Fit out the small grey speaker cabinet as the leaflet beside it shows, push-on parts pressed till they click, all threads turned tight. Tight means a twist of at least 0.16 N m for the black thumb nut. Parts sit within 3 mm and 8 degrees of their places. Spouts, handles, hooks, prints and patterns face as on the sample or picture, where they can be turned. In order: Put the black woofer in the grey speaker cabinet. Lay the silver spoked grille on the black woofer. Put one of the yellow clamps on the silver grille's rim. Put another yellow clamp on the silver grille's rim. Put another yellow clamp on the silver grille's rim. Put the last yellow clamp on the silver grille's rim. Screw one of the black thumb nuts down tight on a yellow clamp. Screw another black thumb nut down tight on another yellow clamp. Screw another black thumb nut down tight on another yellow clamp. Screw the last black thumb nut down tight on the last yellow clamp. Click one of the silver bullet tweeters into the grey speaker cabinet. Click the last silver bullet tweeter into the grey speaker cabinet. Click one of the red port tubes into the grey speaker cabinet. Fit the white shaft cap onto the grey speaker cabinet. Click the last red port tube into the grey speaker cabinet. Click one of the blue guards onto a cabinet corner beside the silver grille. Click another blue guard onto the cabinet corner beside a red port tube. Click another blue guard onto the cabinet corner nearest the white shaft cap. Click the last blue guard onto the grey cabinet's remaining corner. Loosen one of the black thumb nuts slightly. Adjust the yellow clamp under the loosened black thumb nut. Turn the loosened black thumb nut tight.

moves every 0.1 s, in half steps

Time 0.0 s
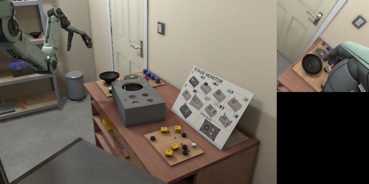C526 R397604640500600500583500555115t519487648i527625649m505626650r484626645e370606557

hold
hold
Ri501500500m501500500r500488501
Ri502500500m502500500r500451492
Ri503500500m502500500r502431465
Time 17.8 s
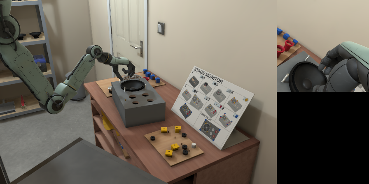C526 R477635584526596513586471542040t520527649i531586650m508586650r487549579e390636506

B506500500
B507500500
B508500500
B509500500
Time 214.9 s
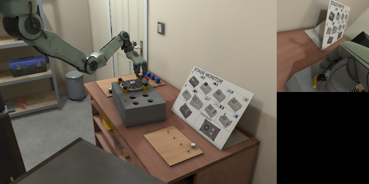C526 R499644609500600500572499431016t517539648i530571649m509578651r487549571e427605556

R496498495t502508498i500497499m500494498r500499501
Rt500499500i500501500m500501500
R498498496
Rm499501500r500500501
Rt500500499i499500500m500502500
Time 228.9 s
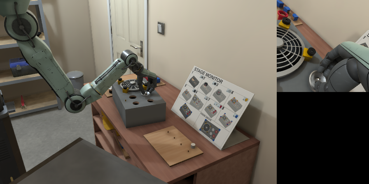C526 R507647557501600501580499560022t520537647i531578650m508578650r487548580e419634506

Rt499492503m500502501
R498536499t499489503i500505501m501504501
R498526499t499486502i500507501m501506500
R500512500t499484502m501506500
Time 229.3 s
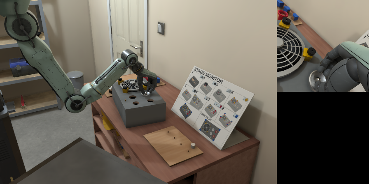C526 R507647557500600501580500560024t520537648i530579650m509581650r487548580e419634506

R498494499t499483502i501507501m500505500
R494472501t499483502i500501500m499500500
R482444517501498498500t500497500i500498499m499498500
R466430536500494500500t501505499i500499499m500499500
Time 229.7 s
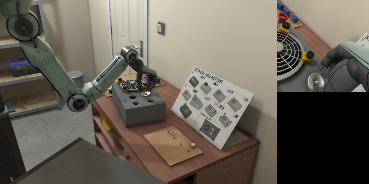C526 R506641559500600500580500561044t519521650i531584650m508584650r487548580e421633508

R451444557500492500500t501503499i500504500m500504500
R441462574500492500500t500498499i500508500m500508500
R432480580499492502500t500493499i500510500m500510500
R432492580500492500500t500490500i500510500m500511500
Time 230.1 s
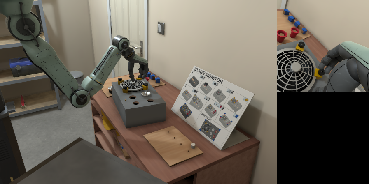C526 R494632574500600500576500565051t519521649i531591650m508591650r487548580e420632515

R432502580502492501500m500507500
R430510579502490501500t500496500
R432518580500490500500
R433522579500490500500
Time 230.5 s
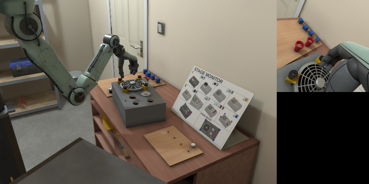C526 R478634591500600500571500570065t519514649i531598650m508598650r487548580e414633521

R433526579502490501500
R434532577502490501500
R436540573502490501500
R440546571502492501500
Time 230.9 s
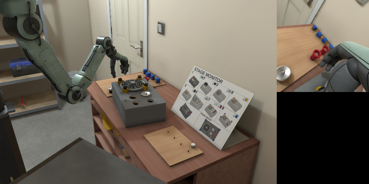C526 R464641608500600500566500575065t519514649i531598650m508598650r487548580e407633525

R442554568502492501500
R445564563502492501500
R457574551503492499500
R469578535501494498500
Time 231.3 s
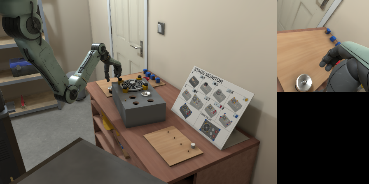C526 R452655622500600500561500579065t519514649i531598650m508598650r487548580e402634526

R485566517502496501500
R497546505
R503524499
hold
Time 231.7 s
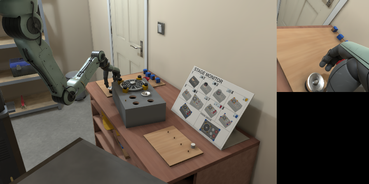C526 R450665625499600500560500580065t519514649i531598650m508598650r487548580e400635524

hold
hold
R498510499499498497500
R499520497
